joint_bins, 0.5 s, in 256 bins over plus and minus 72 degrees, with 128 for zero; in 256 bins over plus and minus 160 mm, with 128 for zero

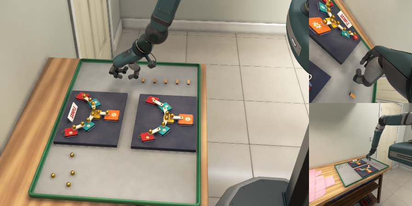R joints 10 72 90 -19 -14, 651 -102 50, 1 -15 -99, 100 1 0, 9, tips 17 29 106, 18 64 108, 6 43 74. Torso joints 875. Base. Camera 429 1045 945, 8 -75 -66, -100 -10 -1

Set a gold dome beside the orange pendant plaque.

140 144 95 145 119 25 128 128 128 128 128 128 128 128 128 128 128 128 128
